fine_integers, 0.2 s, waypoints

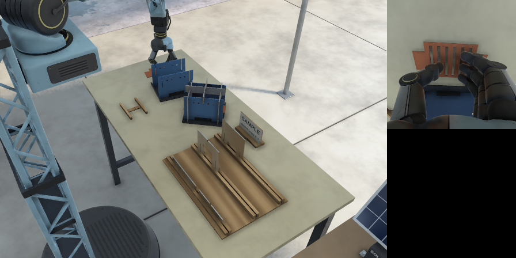R 692 459 889, 0 0 -100, 97 -22 0, 34, tips 0 -30 175, 30 28 178, 0 28 178, -30 28 178. Camera -106 -1020 1940, 41 61 -67, 83 -56 0
69206,45894,88920,-24542,-19561,-42,3419,0,-2968,17528,3034,2789,17788,0,2781,17785,-3034,2763,17797

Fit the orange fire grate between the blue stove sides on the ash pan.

69275,45825,88385,-24523,-19595,-59,3433,0,-2990,17522,3034,2797,17783,0,2756,17779,-3034,2829,17791
